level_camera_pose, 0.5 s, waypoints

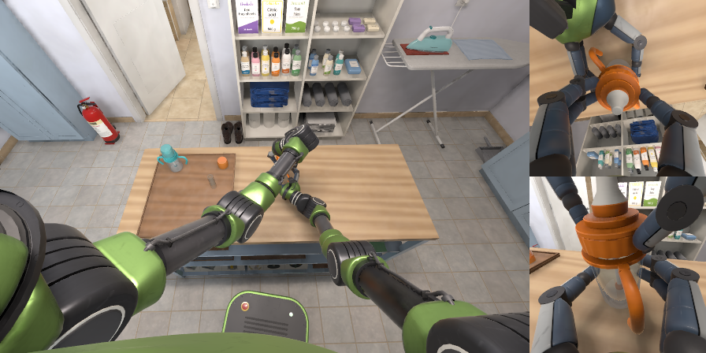R 81 841 572, -20 6 98, 97 -10 21, 51, tips 0 -34 145, 12 34 146, -12 35 146. L 78 779 559, 7 98 16, -94 1 34, 52, tips 0 36 145, 12 -33 147, -12 -34 146. Base. Camera 907, 0 84 54, 100 0 0
R520710393480506598597490521051t500500500i500500500m500500500 L520695390507598516406501534052t500500500i500500500m500500500 B500500500

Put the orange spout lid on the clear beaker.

R520710393479506598597490521036t500524494i500480495m500479495 L519695390505599516499484599038t500477495i500518496m500519495
